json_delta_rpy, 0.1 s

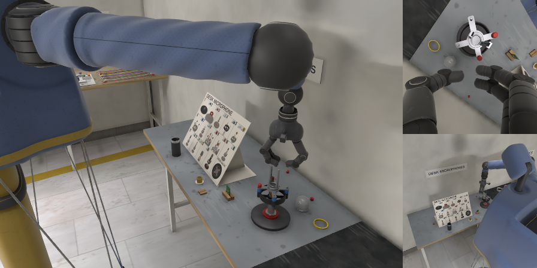R 703 -477 191, 0 1 -100, -51 86 1, 21, tips 0 -23 159, 15 20 160, -15 20 160. Base. Camera -54 -1106 797, 50 74 -45, 82 -57 -3

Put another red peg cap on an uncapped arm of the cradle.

{"arm": {"position": {"x": 18.1, "y": -6.4, "z": -10.4}, "rotation": {"roll": 0.2, "pitch": -0.4, "yaw": -6.4}, "grip": 0.13}}
